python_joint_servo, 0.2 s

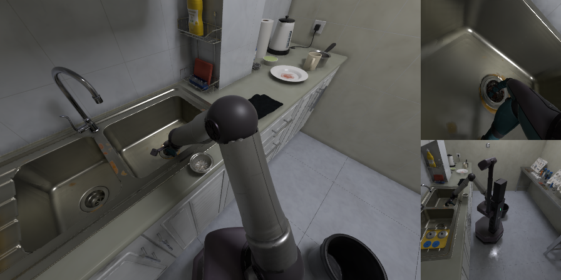R joints -33 40 7 95 -15 14 11, 493 368 670, -7 -6 -100, 76 64 -9, 96, tips 8 -27 116, 22 78 125, 4 121 122, -9 33 67, -19 34 62. Torso joints 451. Base. Head 2 48. Camera 21 158 1334, 67 2 -74, 4 -100 0
arm.servo_j([-0.578, 0.701, 0.130, 1.656, -0.256, 0.242, 0.189])
arm.gripper.move(0.096)
arm.move_thumb(0.008, -0.027, 0.116)
arm.move_index(0.022, 0.078, 0.125)
arm.move_middle(0.004, 0.121, 0.122)
arm.move_ring(-0.009, 0.033, 0.067)
arm.move_little(-0.019, 0.034, 0.062)
torso.move(0.451)
base.move(0.000, 0.000, 0.000)
head.move(0.036, 0.839)

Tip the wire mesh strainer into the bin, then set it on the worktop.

arm.move_thumb(0.008, -0.028, 0.115)
arm.move_index(0.022, 0.077, 0.125)
arm.move_middle(0.004, 0.123, 0.122)
arm.move_little(-0.018, 0.034, 0.062)
